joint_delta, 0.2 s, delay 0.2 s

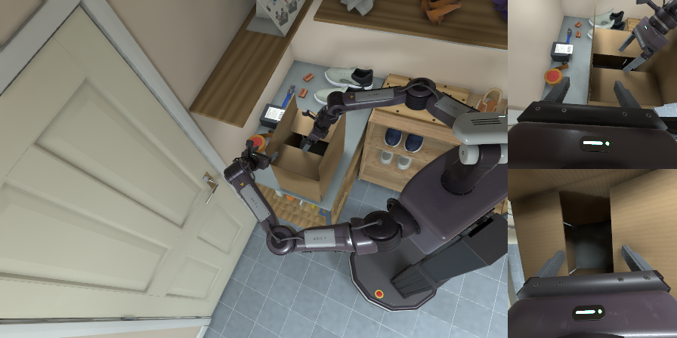R joints 84 3 -93 58 -59 -2 -64, 615 109 1112, 23 36 -91, 49 -84 -21, 110. L joints 72 60 -61 67 -69 27 -139, 637 318 1228, 38 -66 -64, -86 -51 1, 85. Torso joints 929. Base. Camera -22 481 2394, 47 -6 -88, -53 -82 -23

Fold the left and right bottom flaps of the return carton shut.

R499500500498501501499500 L483460491480533483504500 B500500500
